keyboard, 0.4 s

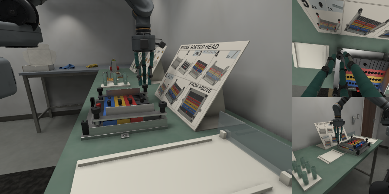R -8 143 698, 1 100 1, 89 0 -46, 32. Base. Camera 248, -1 30 96, 100 2 0

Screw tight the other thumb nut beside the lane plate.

> q50
